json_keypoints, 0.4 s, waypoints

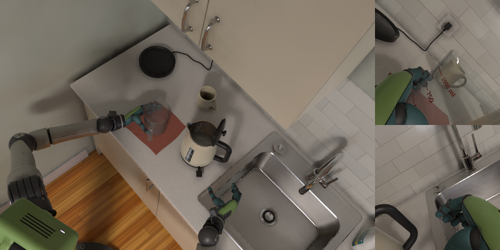R 695 31 136, 23 87 -43, 97 -26 0, 80, tips 15 -1 124, 21 94 126, 4 94 126, -13 95 121, -28 96 107. L 587 439 65, 73 -68 -12, -68 -73 0, 96, tips 15 22 117, 21 -119 116, 4 -117 119, -13 -118 115, -27 -111 97. Camera 246 -233 1530, 28 36 -89, 90 -42 11
{"right": {"points": [667.1, -73.3, 187.2, 647.0, 44.4, 135.7, 743.6, 18.4, 135.7], "thumb": [14.7, -0.8, 124.4], "index": [21.2, 94.3, 125.8], "middle": [3.7, 94.3, 125.7], "ring": [-12.9, 94.9, 121.3], "little": [-27.6, 95.7, 106.7]}, "left": {"points": [499.9, 519.8, 79.9, 547.4, 396.2, 65.2, 626.6, 481.0, 65.7], "thumb": [15.2, 22.4, 117.4], "index": [20.8, -119.2, 115.6], "middle": [3.9, -117.1, 119.1], "ring": [-12.6, -117.6, 115.5], "little": [-27.4, -111.4, 97.1]}}

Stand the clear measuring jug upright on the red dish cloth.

{"right": {"points": [666.9, -73.2, 187.3, 647.0, 44.4, 135.8, 743.2, 18.5, 135.8], "thumb": [14.8, -0.7, 124.4], "index": [21.1, 94.5, 125.8], "middle": [3.7, 93.7, 125.7], "ring": [-12.9, 95.1, 121.3], "little": [-27.6, 95.4, 107.0]}, "left": {"points": [456.5, 558.8, 85.8, 504.0, 435.2, 71.1, 583.2, 519.9, 71.7], "thumb": [15.3, 24.1, 116.5], "index": [20.8, -117.5, 117.1], "middle": [3.9, -118.8, 118.2], "ring": [-12.6, -119.1, 114.7], "little": [-28.3, -114.2, 94.3]}}
